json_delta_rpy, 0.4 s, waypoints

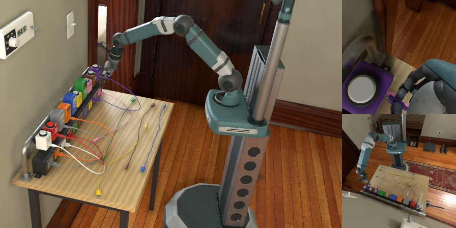R 682 -222 127, 40 51 -76, -20 -77 -61, 0, tips 18 35 107, 19 55 108, 7 45 63. Base. Camera 476 1706 1216, -8 -83 -55, -99 2 11

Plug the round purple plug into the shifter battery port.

{"arm": {"position": {"x": 2.4, "y": -1.1, "z": 1.0}, "rotation": {"roll": 0.2, "pitch": 0.3, "yaw": 0.2}, "thumb": {"thumb_x": 3.1, "thumb_y": 10.2, "thumb_z": -4.4}, "index": {"index_x": 1.6, "index_y": -11.4, "index_z": -8.2}, "middle": {"middle_x": 0.0, "middle_y": 0.1, "middle_z": 0.0}}, "base": {"forward": 0.2, "left": 0.0, "turn_left": 0.0}}
